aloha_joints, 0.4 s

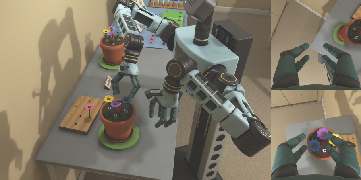R joints 120 34 -100 123 -88 56 -47, 414 29 275, 35 42 -84, 77 -64 0, 51, tips 19 -34 131, 19 34 131, -19 34 131, -19 -33 131. L joints 98 77 -59 131 -75 108 -33, 361 274 329, 26 -1 -97, -1 -100 1, 35, tips 19 26 131, 19 -26 131, -19 -26 131, -19 26 131. Torso joints 681. Base. Camera 686 914 1038, -27 -73 -63, -94 34 0
[1.703, 1.338, -1.027, 2.295, -1.310, 1.893, -0.582, 0.32, 0.019, 0.026, 0.131, 0.019, -0.026, 0.131, -0.019, -0.026, 0.131, -0.019, 0.026, 0.131, 2.096, 0.592, -1.751, 2.150, -1.533, 0.985, -0.813, 0.46, 0.019, -0.034, 0.131, 0.019, 0.034, 0.131, -0.019, 0.034, 0.131, -0.019, -0.033, 0.131, 0.681, 0.000, 0.000, 0.000]

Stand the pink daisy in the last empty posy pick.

[1.705, 1.334, -1.027, 2.291, -1.310, 1.896, -0.583, 0.32, 0.019, 0.026, 0.131, 0.019, -0.026, 0.131, -0.019, -0.026, 0.131, -0.019, 0.026, 0.131, 2.091, 0.956, -1.805, 2.273, -1.471, 0.997, -1.089, 0.46, 0.019, -0.034, 0.131, 0.019, 0.034, 0.131, -0.019, 0.034, 0.131, -0.019, -0.034, 0.131, 0.680, 0.000, 0.000, 0.000]
